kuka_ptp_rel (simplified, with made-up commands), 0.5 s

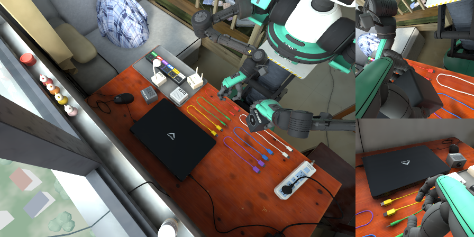R joints 80 38 -81 132 29 -103 137, 464 -40 147, 36 37 -86, 73 -68 0, 16, tips 17 26 106, 17 69 108, 6 44 74, -10 40 66, -21 39 60. L joints 103 41 -82 84 128 -95 -80, 478 120 227, 1 0 -100, 61 79 0, 59, tips 16 -10 124, 22 -84 125, 4 -84 125, -12 -83 122, -27 -82 109. Torso joints 212. Base. Camera 906 104 878, -26 -31 -91, -71 70 -3

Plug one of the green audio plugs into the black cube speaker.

R: PTP_REL {A1 -6.71, A2 -0.94, A3 -9.32, A4 -5.64, A5 -11.90, A6 7.55, A7 4.29}
R: GRIP(16.0)
L: PTP_REL {A1 -5.12, A2 1.79, A3 -3.05, A4 1.58, A5 -3.14, A6 5.12, A7 -4.52}
L: GRIP(44.0)
